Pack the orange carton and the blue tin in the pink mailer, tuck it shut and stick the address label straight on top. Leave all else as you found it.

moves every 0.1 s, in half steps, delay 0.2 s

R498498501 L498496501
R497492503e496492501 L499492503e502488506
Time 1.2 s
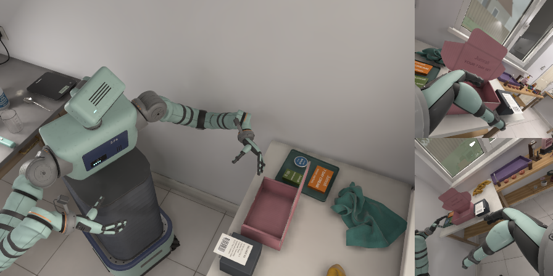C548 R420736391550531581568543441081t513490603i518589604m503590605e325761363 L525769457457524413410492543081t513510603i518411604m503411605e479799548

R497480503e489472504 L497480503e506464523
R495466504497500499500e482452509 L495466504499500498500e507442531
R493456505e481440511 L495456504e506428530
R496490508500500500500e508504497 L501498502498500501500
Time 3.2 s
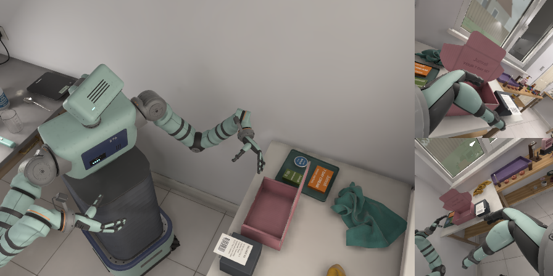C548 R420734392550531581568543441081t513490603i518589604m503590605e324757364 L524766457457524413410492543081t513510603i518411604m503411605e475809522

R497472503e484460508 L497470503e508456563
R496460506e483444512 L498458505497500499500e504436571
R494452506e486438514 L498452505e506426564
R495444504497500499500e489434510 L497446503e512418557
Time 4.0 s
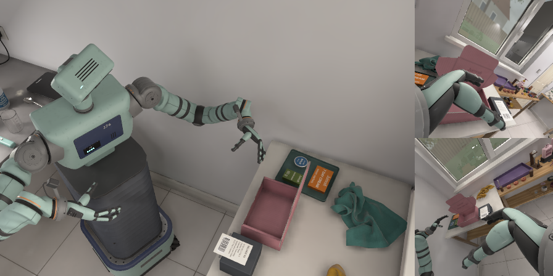C548 R419719393550531581569541441081t513490603i518589604m503590605e319739367 L524751457456523413410493543081t513510603i518411604m503411605e477787542

R499460503e497452510 L499460503e500440519
R498460501e497454510 L499460503e502440518
R498458501e499454509 L498458501e502440516
R500458500e499452509 L500458500e503438516
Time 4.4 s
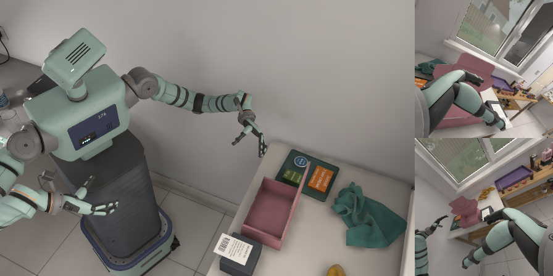C548 R419710393550531581569542441081t513490603i518589604m503590605e317727369 L524742457457523413410493543081t513510603i518411604m503411605e477774548

R500458500e498450507 L500458500e503438516
R498460501501500502500e496452508 L498460501e503440516
R497494503500500500500e504502499 L498500501
hold
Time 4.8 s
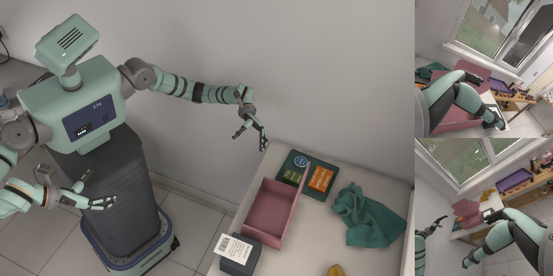C548 R420705392550531581569543441081t513490603i518589604m503590605e317718371 L524736457456523413410493543081t513510603i518411604m503411605e477761551

L499492503
hold
hold
L498496501
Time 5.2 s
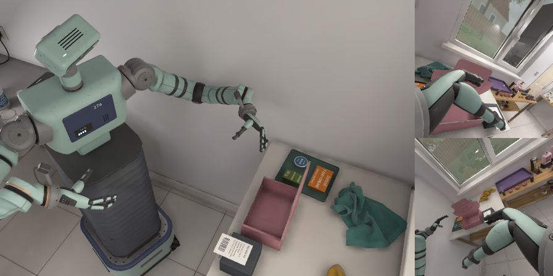C548 R420703392550531581569542441081t513490603i518589604m503590605e317718371 L524735457457523413410493543081t513510603i518411604m503411605e477762551

L499508498505500490500
L501536491519502470500e494520472
L505572485538504444500e485540446
L512604481560508424500e477550423
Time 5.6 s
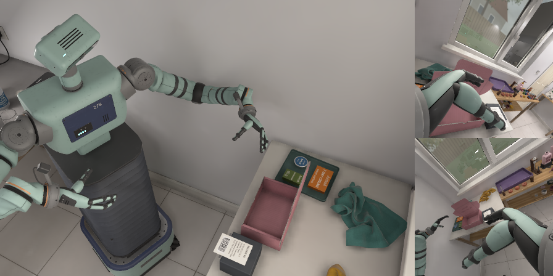C548 R420703392550531581569542441081t513490603i518589604m503590605e317718371 L524738456458529414410497543081t513510603i518411604m503411605e477762551

L517622483579512412500e470550404
L517620494593518414500e462546393
L511604507599522425500e458538388
L502580516596522443500e456526395
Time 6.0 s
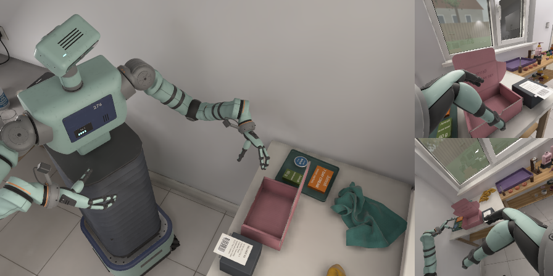C548 R420703392550531581569542441081t513490603i518589604m503590605e317718371 L529764454485582445420523556081t513510603i518411604m503411605e472772536

L492550520581520461500e462514412
L490524519560516477500e471506436
L491508512532508489500e485502465
L498500505511502496500
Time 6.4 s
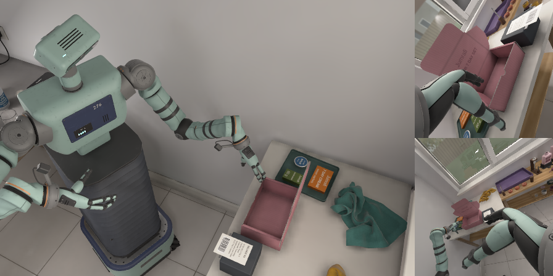C548 R419703392550531581569542441081t513490603i518589604m503590605e317718371 L530780459516598506438506578081t513510603i518411604m503411605e463778514

hold
hold
hold
hold
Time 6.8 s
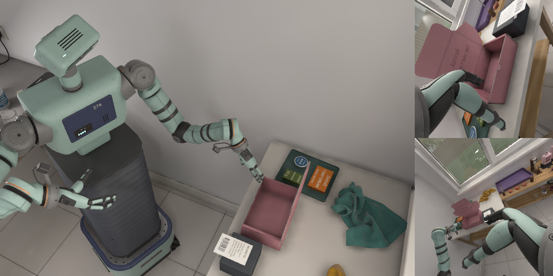C548 R419703392550531581569542441081t513490603i518589604m503590605e317718371 L530781460520597515440500580081t513510603i518411604m503411605e461779510

hold
L497494503
hold
hold
L499496503
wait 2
R498486505e496484501 L499484503e502486499
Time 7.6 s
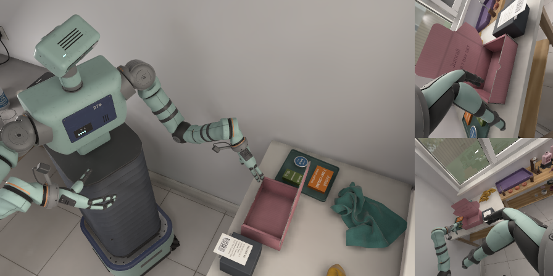C548 R419703392550531581569542441081t513490603i518589604m503590605e317718371 L529781460520597515440500580081t513510603i518411604m503411605e461779510

R498468505499500498500e491460505 L499466503e503468501
R496454506e492444507 L499452503e501452504
R497450503e496444508 L499452503e500448506
R499456503e498448507 L499458503e501450508
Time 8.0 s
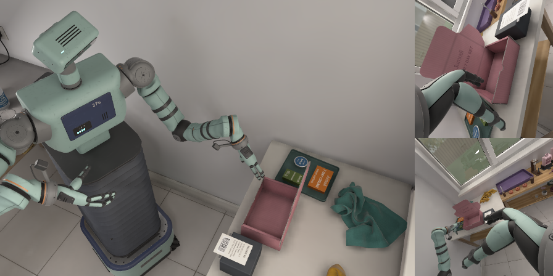C548 R419700392550531581569541441081t513490603i518589604m503590605e316714372 L529777460520597515440500580081t513510603i518411604m503411605e461776510

R502472499e498458507 L498470501e497458510
Re499478503 L500488500e498476507
hold
hold
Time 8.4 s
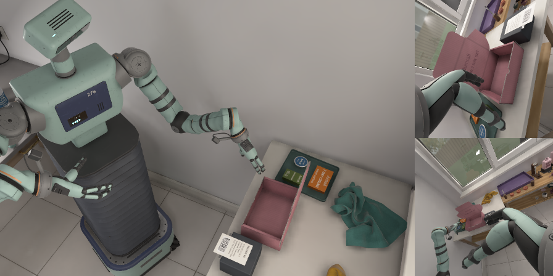C548 R419690393550531581570541441081t513490603i518589604m503590605e314702374 L529768460520597515440500580081t513510603i518411604m503411605e461765511

hold
R499494503
hold
B505500504
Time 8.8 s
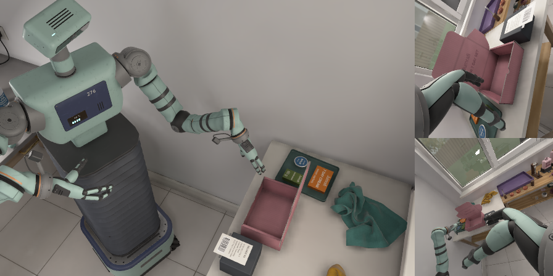C548 R420691392550531581569541441081t513490603i518589604m503590605e314702374 L529769460519597515440500580081t513510603i518411604m503411605e461765512

B515499513
R504500499501500502500 B527498522
B537498531
B546498538
